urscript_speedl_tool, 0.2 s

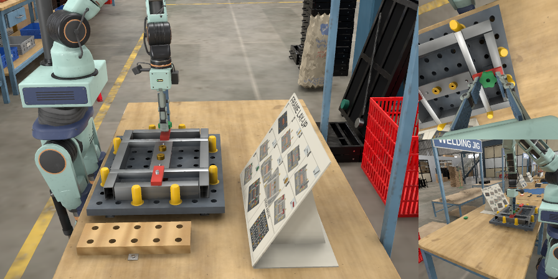R -152 576 1388, 1 100 0, 3 0 100, 42. Base. Camera 1523, -1 42 91, 100 2 0

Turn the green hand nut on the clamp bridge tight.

speedl(in_tool([0.003, 0.002, 0.000, -0.02, 0.02, -0.36]), a=5)
rq_move(159)
set_base([0.000, 0.000, 0.00])
